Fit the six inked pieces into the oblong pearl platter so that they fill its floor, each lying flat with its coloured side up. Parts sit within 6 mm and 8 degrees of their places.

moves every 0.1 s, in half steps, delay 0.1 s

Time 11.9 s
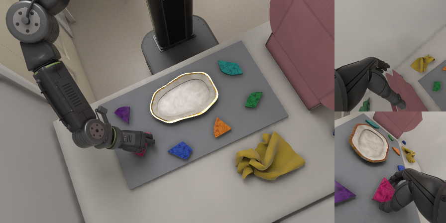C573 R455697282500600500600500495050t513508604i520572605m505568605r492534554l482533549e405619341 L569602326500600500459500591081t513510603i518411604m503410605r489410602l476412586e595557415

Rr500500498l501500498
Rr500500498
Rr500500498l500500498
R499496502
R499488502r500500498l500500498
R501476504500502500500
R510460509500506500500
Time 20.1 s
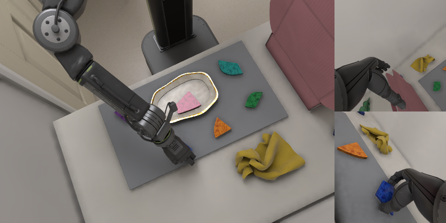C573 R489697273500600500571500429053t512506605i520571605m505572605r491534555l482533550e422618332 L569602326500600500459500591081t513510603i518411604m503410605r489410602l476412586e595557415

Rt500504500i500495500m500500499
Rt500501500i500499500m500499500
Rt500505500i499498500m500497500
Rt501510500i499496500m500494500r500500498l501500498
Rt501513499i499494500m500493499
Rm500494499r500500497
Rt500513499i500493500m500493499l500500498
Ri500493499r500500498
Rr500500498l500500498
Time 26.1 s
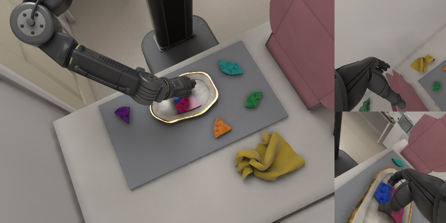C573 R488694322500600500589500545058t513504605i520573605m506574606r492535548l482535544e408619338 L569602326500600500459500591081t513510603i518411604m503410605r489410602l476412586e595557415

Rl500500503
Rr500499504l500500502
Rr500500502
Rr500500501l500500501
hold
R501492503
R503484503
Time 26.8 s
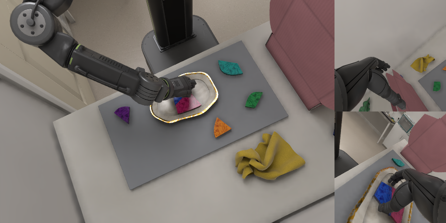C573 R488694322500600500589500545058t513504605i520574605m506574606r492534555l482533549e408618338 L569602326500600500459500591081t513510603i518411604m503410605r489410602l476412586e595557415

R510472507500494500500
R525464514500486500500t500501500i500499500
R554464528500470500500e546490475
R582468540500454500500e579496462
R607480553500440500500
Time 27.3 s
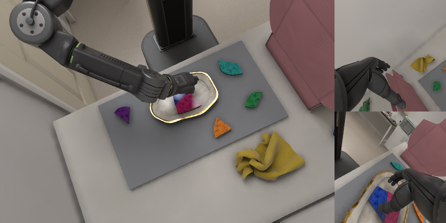C573 R491689324500600500586500550057t513504605i520573605m506574606r492534555l482533550e410617337 L569602326500600500459500591081t513510603i518411604m503410605r489410602l476412586e595557415

R622490559500432500500
R631498564500428500500
R631504564500426500500e663524480
R623510562498432499500e664522493
R608514555499440497500e649520505
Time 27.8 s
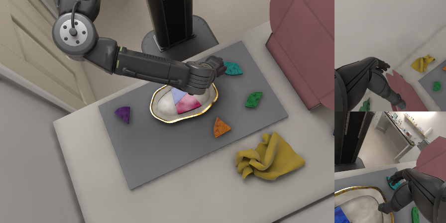C573 R515687334499600500556500583057t513504605i520573605m506574606r492534555l482533550e436620330 L569602325500600500459500591081t513510603i518411604m503410605r489410602l476412586e595557415

R583514543499454497500
R556512530500468500500
R528508517
R512504510
hold
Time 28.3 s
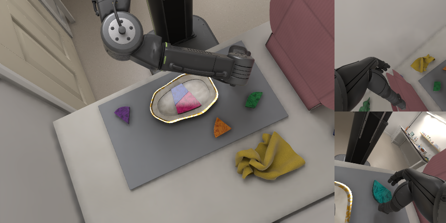C573 R531690342499600500527500596057t513504605i520573605m506574606r492534555l482533550e459623331 L569602326500600500459500591081t513510603i518411604m503410605r489410602l476412586e595557415

hold
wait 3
R498498499
R496500499
hold
hold
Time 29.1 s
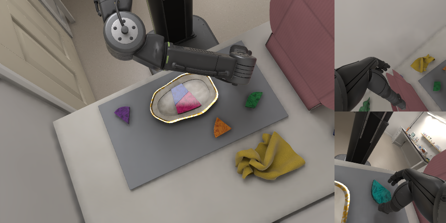C573 R531690342499600500527500596057t513504605i520573605m506574606r492534555l482533550e459624331 L569602326500600500459500591081t513510603i518411604m503410605r489410602l476412586e595557415

hold
hold
R499510502
R497522501
R497530501
R497530501t500503500i500497500m500497500
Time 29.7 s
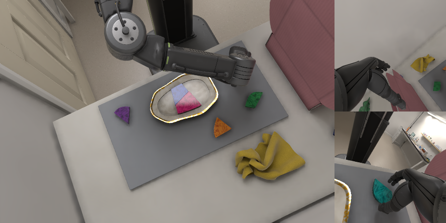C573 R531693342499600500527500596057t513504605i520573605m506574606r492534555l482533550e459625332 L569602326500600500459500591081t513510603i518411604m503410605r489410602l476412586e595557415

R499524502t500505500i500494500m500495500
R499516502m500495500
Rt500505500i500495500m500495500
Rt500504500i500495500m500494500
Rt500504500i499500500m500494500
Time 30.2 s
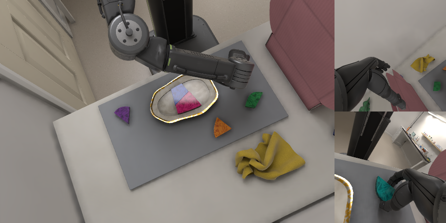C573 R531697342499600500527500596045t513510605i520567605m506568606r492534555l482533550e460627333 L569602326500600500459500591081t513510603i518411604m503410605r489410602l476412586e595557415

R497500501t499500500i499500500m500499500
Rt500505500i500498500m500498499
Rt500510499i500495500m499496499r500500498l501500498
Rt501513498i500494499m499494498
Rr500500497
Rt501513498i499493499m500492498l501500498
Rm500493499r500500498
Rr500500498l500500498
R499488502r500500498l500500498
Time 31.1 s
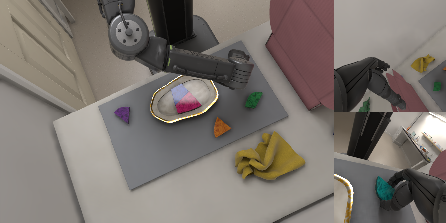C573 R531697342499600500527500596041t513512604i520565605m505566605r492534552l483533546e460627333 L569602326500600500459500591081t513510603i518411604m503410605r489410602l476412586e595557415

R497478501
R496462501499506497500r500500498l500501498
R492450500499516497500e471470485
R487448496501534498500
R479456493500552500500r500501498l500501499
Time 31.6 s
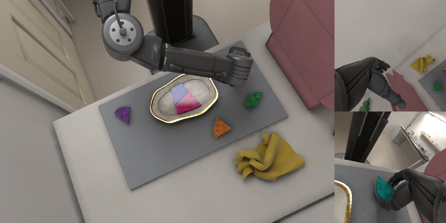C573 R531691342500600499531501595041t513512604i520565605m505566605r492534549l482534544e458625332 L569602326500600500459500591081t513510603i518411604m503410605r489410602l476412586e595557415

R476472490502568501500
R472486489502578501500e416480493
R470494488501582498500e418476495
R468496488501584498500r499501499
R468496488501586498500
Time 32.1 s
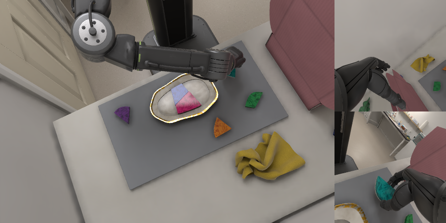C573 R526687340499600499572501570041t513512604i520565605m505566605r492535547l482535543e443620329 L569602326500600500459500591081t513510603i518411604m503410605r489410602l476412586e595557415

R468496488501586498500
R469498490501586498500
R469498490503586499500
R471498493503586499500
R471496491501586498500
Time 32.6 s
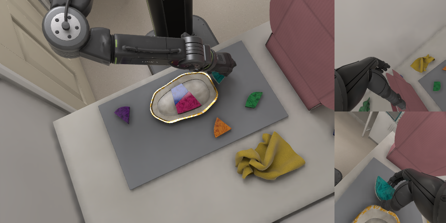C573 R519687337499600499598501518041t513512604i520565605m505566605r491536547l482535543e430614329 L569602326500600500459500591081t513510603i518411604m503410605r489410602l476412586e595557415

R472496489501586498500
R471496487499588497500
R471496485499588497500
R471498485499588497500
R471498487498588499500
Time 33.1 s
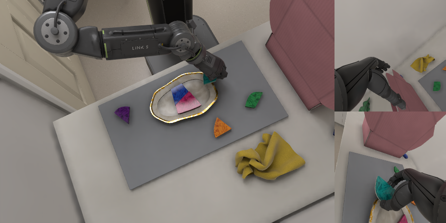C573 R514687334500600501592501460041t513512604i520565605m505566605r491536547l482535543e421621334 L569602326500600500459500591081t513510603i518411604m503410605r489410602l476412586e595557415

R469500486498588499500e505538512
R469500486498588499500e517534507
R471500487498588499500e524530503
R476502490500582500500e546486479
R477508493501576503500e581414450
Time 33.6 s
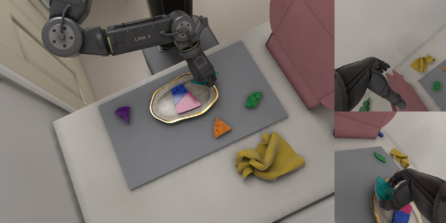C573 R508687331501600500553500415041t513512604i520565605m505566605r491536547l482535543e421629336 L569602326500600500459500591081t513510603i518411604m503410605r489410602l476412586e595557415

R476512490499572502500e607370439
R471518487499570504500e621364450
R472520483496560505500e608394469
R476518484496546505500e581428483
R483512488499530504500e554460494
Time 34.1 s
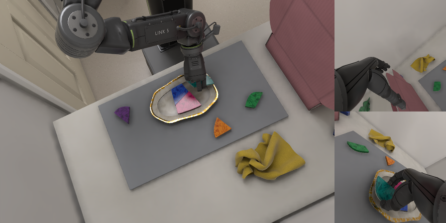C573 R504690330502600500510500400041t513512604i520565605m505566605r491536547l482535543e438611328 L569602326500600500459500591081t513510603i518411604m503410605r489410602l476412586e595557415

Re526482498
hold
hold
hold
R499500502499500502500
hold
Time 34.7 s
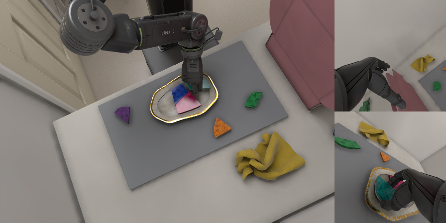C573 R502692328500600500500500400041t513512604i520565605m505566605r491536547l482535543e444606327 L569602326500600500459500591081t513510603i518411604m503410605r489410602l476412586e595557415

hold
R500502500
R501506498
R501510498
R498512499
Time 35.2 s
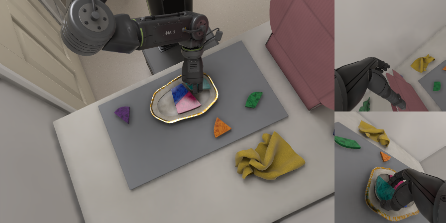C573 R502692328500600500500500400041t513512604i520565605m505566605r491536547l482535543e445606327 L569602326500600500459500591081t513510603i518411604m503410605r489410602l476412586e595557415

R496512501t500512498m501493498r500501500
R491510501
hold
R496504501t500510499i500495499m500495499
R497502501t500503500i500498500m500499500
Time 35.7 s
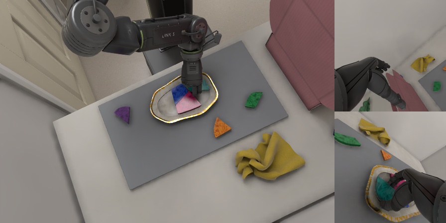C573 R502694328500600500500500400041t513512604i520565605m506565605r491536547l482535543e444608327 L569602326500600500459500591081t513510603i518411604m503410605r489410602l476412586e595557415

R497500501t500499500i500501500m500501500
Rt500499500i500502500m500501500
Rt500498500i500502500m500502500
Rt500497500i499502500m500502500
Rt500495500i499503500m500503500
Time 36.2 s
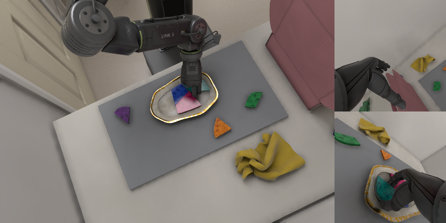C573 R501695328500600500500500400044t513511604i520568605m506568605r491536547l482535543e444608327 L569602326500600500459500591081t513510603i518411604m503410605r489410602l476412586e595557415

Rt499494500
Rt499493500
Rt499493500
Rt499492500
Rt499492500
Rt499491500
hold
Rt499491500
Rt499491499
Rt499490499
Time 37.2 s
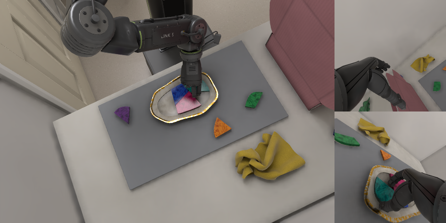C573 R501694327500600500500500400049t513508605i519570605m506571605r491536547l482535543e444608327 L569602326500600500459500591081t513510603i518411604m503410605r489410602l476412586e595557415

hold
hold
R499494504
R501486504t499491500
R510472501500494500500t499491499
R522462496498488499500t500499500i501498500m499498500r500497509l500498507e507470498
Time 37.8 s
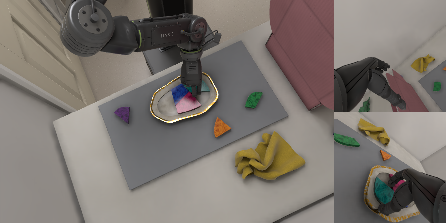C573 R501693328500600500500500400057t512501604i519570605m506571605r491536547l482535543e444607327 L569602326500600500459500591081t513510603i518411604m503410605r489410602l476412586e595557415

R546460487498472499500t500505501e513464498
R569466480500456500500t500507501e526466498
R591478472500444500500t500506500e536472499
R602488469500436500500e534488500
R609492465498430499500t500505500e534502500
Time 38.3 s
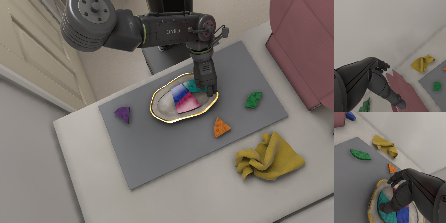C573 R513687324499600500524500403050t512506604i520569605m505569605r491533556l482533550e447601327 L569602326500600500459500591081t513510603i518411604m503410605r489410602l476412586e595557415

R614496465499428497500i500498500m500498499r500501499
R614500465499426497500t501508500i499495500m500495499r500500498l501500499
R613504466501428498500t500501500i499500500m500499500r500501500l501500500
R606510468501432498500i500502500m500502500r500500501e560514508 Le500502494
R595514471499440497500r500500501l500500501e557518512
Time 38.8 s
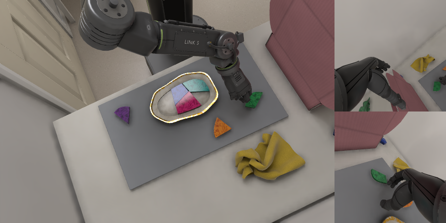C573 R535688317498600501567501426041t513512604i519566605m505566605r491534555l482533549e456601328 L569602326500600500459500591081t513510603i518411604m503410605r489410602l476412586e595557415

R572514479499454496500e545526510
R548510486499470496500e531526508
R525506493499484496500e515516505
R511502497499492497500e508514502
Re504508501
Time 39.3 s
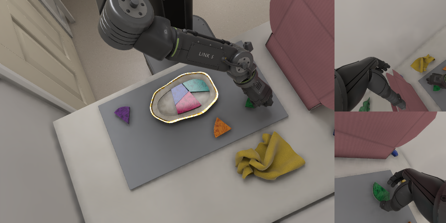C573 R547690314499600500584501446045t512510604i520568605m505569605r492534556l482533550e464605329 L569602326500600500459500591081t513510603i518411604m503410605r489410602l476412586e595557415

hold
hold
hold
R497512501
R497524503
R497532503
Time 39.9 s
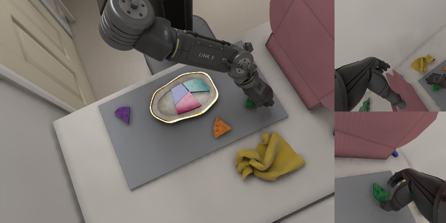C573 R548691313500600500584500446045t512510604i520568605m505569605r492534556l482533550e465606329 L569602326500600500459500591081t513510603i518411604m503410605r489410602l476412586e595557415

R497530501t500503500i500497500m500498500
R497524501t500506500i500495500m500496500
R497516501i500495500m500496500
Rt500505500i500495500m500496500
Rt500504500i500495500m500496500
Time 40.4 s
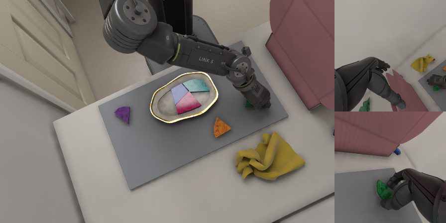C573 R548696314500600500584500446037t512515604i520564605m505565605r492534556l482533550e465610330 L569602326500600500459500591081t513510603i518411604m503410605r489410602l476412586e595557415

Rt500504500i500495500m500496500
Rt500499500i500501500m500496500
Rt500501500i500499500m500501500
Rt501506499i500497500m500499500r500500499l500500499
Rt501511498i499494499m500497499r500500497l500500498
Rt501513497i499493498m500495498l501500498
Rm500495499l501501498
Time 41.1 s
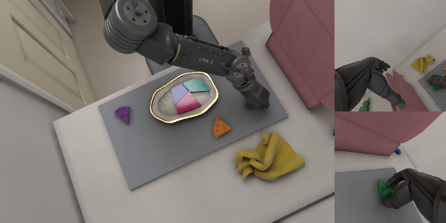C573 R548697314500600500584500446031t513518604i520561606m505562605r492534555l482533549e465611330 L569602326500600500459500591081t513510603i518411604m503410605r489410602l476412586e595557415

Ri499493499m500494499r500500498l501501498
R499496502t501512498r500500498
R499488502r500500498l500500498
R497476501r500500498l500500498
R492458500506494508500e503462497
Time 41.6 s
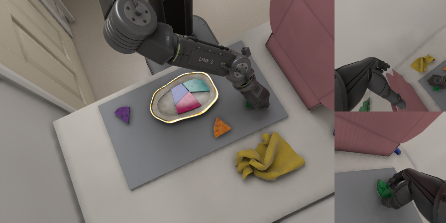C573 R548696314500600500584500446030t513518604i520560606m506561605r492534551l482534546e465610330 L569602326500600500459500591081t513510603i518411604m503410605r489410602l476412586e595557415

R482444498509486518500r500500498l500500498e497454495
R463442499510468520500e471458491
R442450498509450518500
R423466497507436513500r500501499l500501499
R411480495504426508500
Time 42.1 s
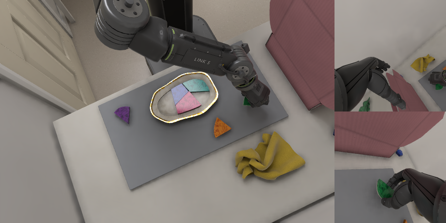C573 R543688313490599504590511458030t513518605i520560606m506561605r492534549l482534544e461603329 L569602326500600500459500591081t513510603i518411604m503410605r489410602l476412586e595557415

R403492495501422503500
R401496494501420498500
R399500494502420494500i500493498r500501499
R399502494503418490500
R397504493506418487500
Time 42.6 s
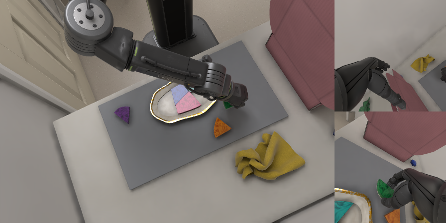C573 R525685311487599498599513508030t513518605i520560606m506561605r492535548l482535543e443607327 L569602326500600500459500591081t513510603i518411604m503410605r489410602l476412586e595557415

R397506493507418483500e436546516
R397506493509418484500
R398504491511418487500
R400504492509420490500e487516507
R400502492506420495500e497502501
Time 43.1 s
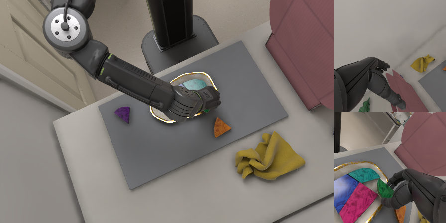C573 R505686309497600498580503560030t513518605i520560605m506561605r492535547l482535543e430615330 L569602326500600500459500591081t513510603i518411604m503410605r489410602l476412586e595557415

R401506494503420499500e508486496
R403510495502420501500e517472493
R409516495501424503500e529470488
R418522493501432503500e533472489
R437520495499448502500e530474491
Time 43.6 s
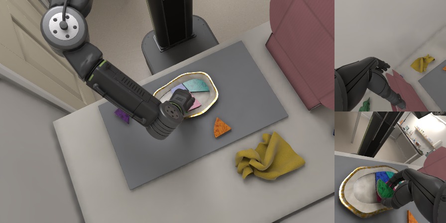C573 R486688307501600500538500593030t513518605i520560605m506561605r492535547l482535543e430613329 L569602326500600500459500591081t513510603i518411604m503410605r489410602l476412586e595557415

R457518497499466502500e528484492
R475510499499480502500e520490496
hold
hold
R497500503
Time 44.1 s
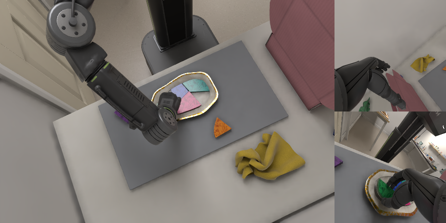C573 R478691306500600500514500599030t513518605i520560605m506561605r492535547l482535543e434609328 L569602326500600500459500591081t513510603i518411604m503410605r489410602l476412586e595557415

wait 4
R501498504
hold
hold
hold
R501504504500502500500
R503510505
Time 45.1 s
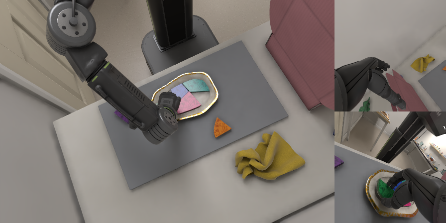C573 R477692307500600500513500599030t513518605i520560605m506561605r492535547l482535543e434609328 L569602326500600500459500591081t513510603i518411604m503410605r489410602l476412586e595557415

R503514505
R503514503
R501510503
Rt501510498i499495499m499496499
Rt500503500i500498500m500499500
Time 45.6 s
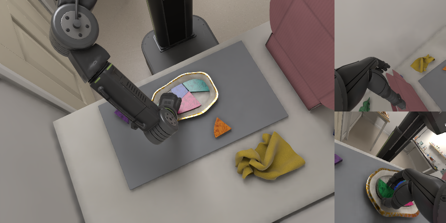C573 R478694307500600500514500599030t513518605i520560605m506561605r492535547l482535543e435611328 L569602326500600500459500591081t513510603i518411604m503410605r489410602l476412586e595557415

Rt500499500i500501500m500501500
Rt500499500i500501500
Rt500498500i500502500m500502500
Rt500497500i500502500m500502500
Rt500495500i500503500m500504500
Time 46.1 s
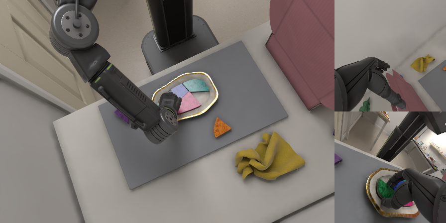C573 R478694307500600500514500599033t513517605i520563605m506563605r492535547l482535543e435611328 L569602326500600500459500591081t513510603i518411604m503410605r489410602l476412586e595557415

R499498502t500494500m500503500
Rt500493500m500501500
hold
Rt500494500
Rt500494500
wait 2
R499494502
R497484501
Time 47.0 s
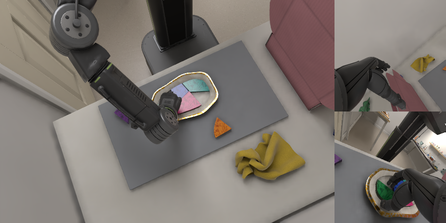C573 R478694307500600500514500599040t512513604i520565605m506566605r492535547l482535543e435611328 L569602326500600500459500591081t513510603i518411604m503410605r489410602l476412586e595557415

R489472501500506500500
R477462501500512500500t500497501i500504500m500503500r500500501l500500501
R453460502500522500500t500495500i500508500m500508500r500498503l501498502
R428466503500534500500t500497500r500499505l500499504e424472516
R407478502500544500500r500499503l500499503
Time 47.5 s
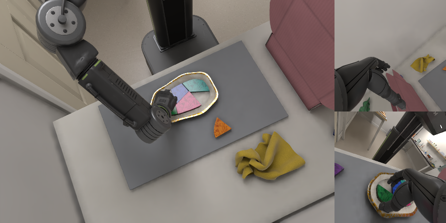C573 R473689307500600500522501598053t512506605i520571605m506571605r492534549l482533544e429608329 L569602326500600500459500591081t513510603i518411604m503410605r489410602l476412586e595557415

R392488502501552498500r500500502
R386498502501556498500r500500502l500500501
R384504501502556501500l500500501
R392512504502552501500r500500502l500500501e421504544
R405516504502546501500r500500502l500500501e434506544
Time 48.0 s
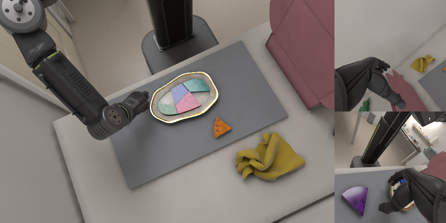C573 R452687306500600500554500584056t512505604i520573605m506574605r492534553l482533547e409605336 L568602326500600500459500591081t513510603i518411604m503410605r489410602l476412586e595557415

R428516503500534500500l501500502e451514535
R451514501500524500500l501500502e470516522
R472508502
hold
hold
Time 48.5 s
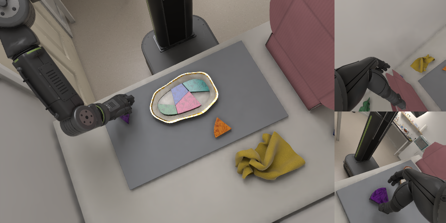C573 R440690306501600500570499571056t512505604i520573605m506574605r492534555l482533550e399607343 L569602325500600500459500591081t513510603i518411604m503410605r489410602l476412586e595557415

hold
hold
hold
hold
R503498503
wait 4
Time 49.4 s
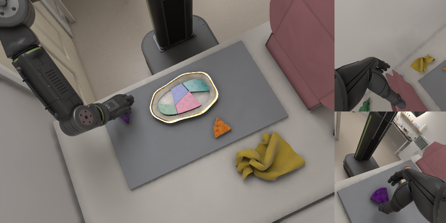C573 R440690306500600500570500571056t512505604i520573605m506574605r492534555l482533550e398607343 L569602325500600500459500591081t513510603i518411604m503410605r489410602l476412586e595557415

R501510503
R501522503
R501530503
R501530503t500503500i500497500m500497500
R501524503t500505500i500495500m500495500
R501516503t500505500m500495500
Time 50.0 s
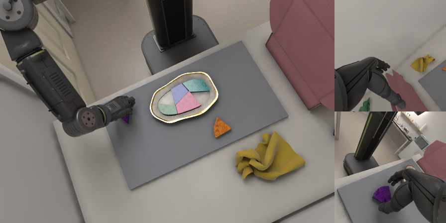C573 R440694306500600500570499571055t512505604i520572605m506573605r492534555l482533550e400609342 L569602325500600500459500591081t513510603i518411604m503410605r489410602l476412586e595557415

Rt500505500i500495500m500495500
Rt500505500i500495500m500495500
Rt500504500i500495500m500495500
Rt500499500i499500500m500495500
Rt500504500i499498500m500498500
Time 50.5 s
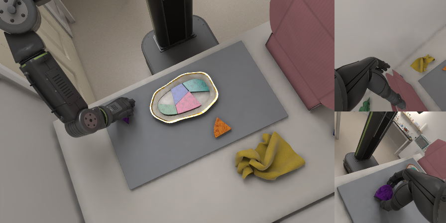C573 R440697306500600500570499571042t512511605i520565606m506565606r492534555l482533550e401610342 L569602326500600500459500591081t513510603i518411604m503410605r489410602l476412586e595557415

Rt501509499i499496499m500497499r500500498l500500499
Rt501514498i500494499m500496498l500500498
Rr500500497
Rt501513498i499493499m500494498l501500498
Rr500500498l501500498
R501496503r500500498
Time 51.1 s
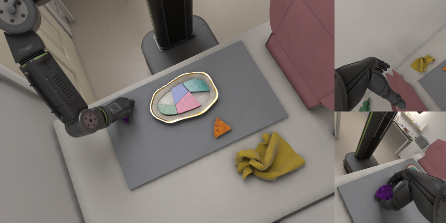C573 R440697306500600500570500571039t513513604i520565605m505565605r492534552l483533547e401610342 L569602325500600500459500591081t513510603i518411604m503410605r489410602l476412586e595557415

R501488503
R501478503499502502500m500494499r500500498l500500498
R507462504499508502500
R515450505500516500500r500500498l500500498
R531448508500532500500
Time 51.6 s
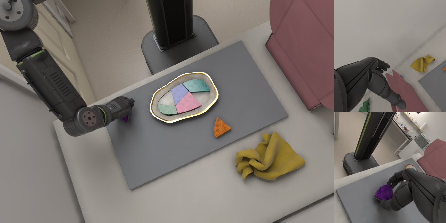C573 R441693306500600500572500570039t513513604i520565605m505564605r492534549l483533545e399609342 L569602325500600500459500591081t513510603i518411604m503410605r489410602l476412586e595557415

R548456509500548500500
R562470511500562500500t500512498r499501499l500501499
R572482512500572500500
R576490513499578502500
R579494514498580508500
